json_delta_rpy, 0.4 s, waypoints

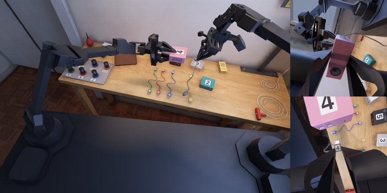R 390 -176 261, -2 28 -96, 98 -18 -7, 13. L 412 -66 252, -19 -98 5, -4 -4 -100, 29. Camera -136 7 695, 56 6 -82, 10 -99 0

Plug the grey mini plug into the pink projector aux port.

{"right": {"position": {"x": 4.3, "y": 16.8, "z": 9.1}, "rotation": {"roll": 0.7, "pitch": 5.4, "yaw": 0.9}, "grip": 0.06}, "left": {"position": {"x": 0.0, "y": 0.1, "z": -0.1}, "rotation": {"roll": 0.1, "pitch": 0.0, "yaw": 0.0}, "grip": 0.28}}
